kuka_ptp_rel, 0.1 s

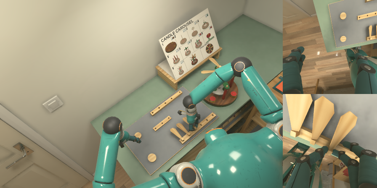R joints 123 28 -113 105 123 -55 126, 322 7 60, -19 -6 -98, 69 -71 -9, 22, tips 0 -13 145, 12 41 146, -12 12 147. L joints 116 117 -76 121 -61 108 -58, 270 418 314, 1 1 -100, 0 -100 -1, 126, tips 0 75 145, 12 -74 147, -12 -74 147. Torso joints 476. Base. Camera -156 355 1286, 57 -10 -82, -37 -92 -14

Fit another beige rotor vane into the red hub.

R: PTP_REL {A1 1.62, A2 1.09, A3 0.65, A4 -0.02, A5 2.03, A6 -1.51, A7 -1.15}
R: GRIP(7.1)
L: PTP_REL {A1 -0.12, A2 -0.06, A3 -0.14, A4 -0.02, A5 -0.07, A6 -0.11, A7 -0.05}
